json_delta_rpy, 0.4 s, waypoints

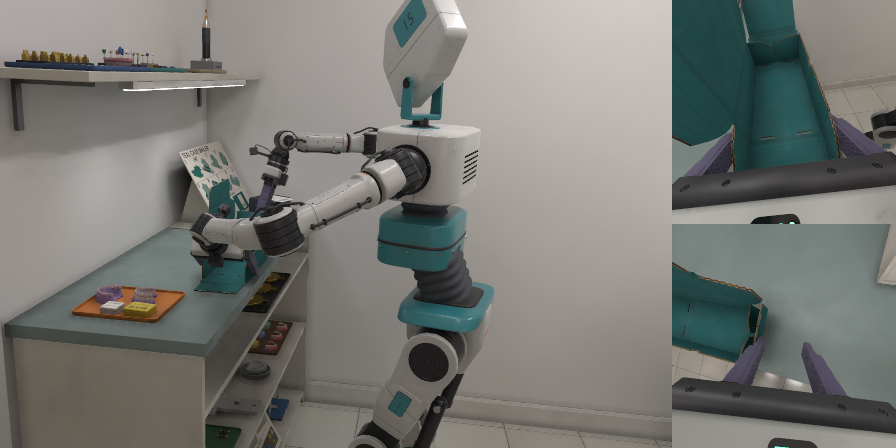R 598 -110 94, 18 30 -94, 34 -91 -23, 62. L 522 165 19, 22 -76 -62, -96 -27 0, 122. Base. Camera -356 1538 547, 38 -90 -24, -92 -40 4

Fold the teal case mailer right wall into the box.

{"right": {"position": {"x": -13.6, "y": 57.9, "z": -7.7}, "rotation": {"roll": 12.8, "pitch": 3.6, "yaw": 4.1}}, "left": {"position": {"x": 0.3, "y": -0.8, "z": 0.2}, "rotation": {"roll": -0.1, "pitch": 0.0, "yaw": -0.1}, "grip": 0.96}}
